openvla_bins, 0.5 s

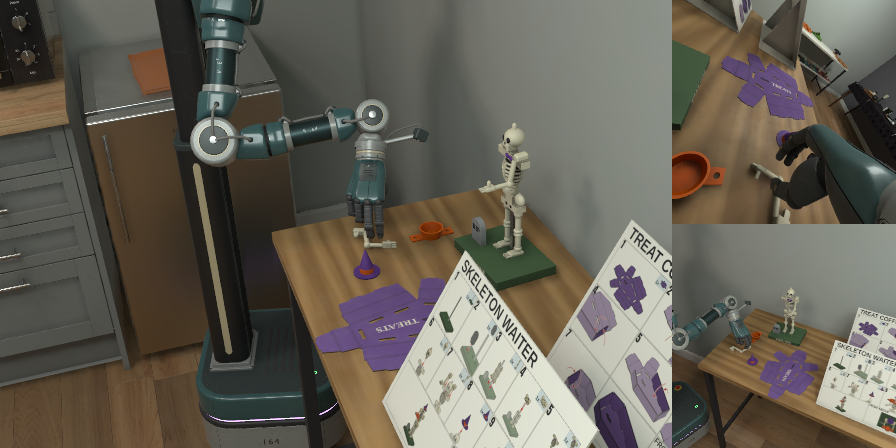R 85 6 1981, 8 86 51, -17 52 -84, 25, tips 15 27 124, 24 67 126, 6 67 125, -10 41 66, -22 39 60. Base. Camera 1903, -8 -85 -51

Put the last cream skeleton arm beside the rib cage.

128 132 130 128 129 128 65 128 128 128 128 128 128 128 128 128 128 128 128 128 128 128 128 128 128
